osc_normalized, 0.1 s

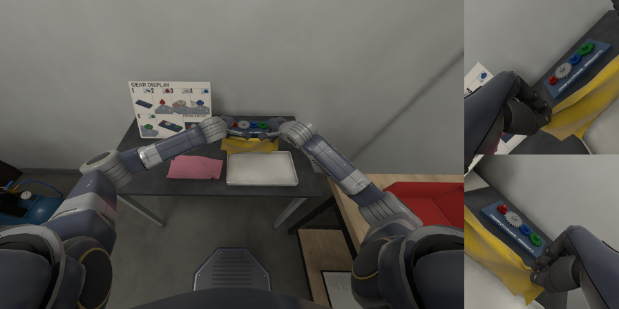R 588 -171 169, 24 -1 -97, 96 13 23, 1, tips 15 33 126, 21 47 124, 4 49 126, -12 47 122, -27 49 109. L 598 18 169, 23 -1 -97, -95 21 -23, 0, tips 15 -40 124, 22 -48 125, 4 -49 125, -13 -47 122, -27 -49 110. Base. Head 0 53. Camera 109 0 669, 60 0 -80, 0 -100 0

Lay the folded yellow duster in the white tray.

[0.027, -0.122, -0.039, 0.003, -0.003, 0.012, 1.00, 0.000, 0.000, 0.000, 0.000, 0.000, 0.000, 0.000, 0.000, 0.000, 0.000, 0.000, 0.000, 0.000, 0.000, 0.000, 0.014, -0.121, -0.041, 0.002, -0.002, 0.012, 1.00, 0.000, 0.000, 0.000, 0.000, 0.000, 0.000, 0.000, 0.000, 0.000, 0.000, 0.000, 0.000, 0.000, 0.000, 0.000, 0.000, 0.000, 0.000, 0.000, 0.000]
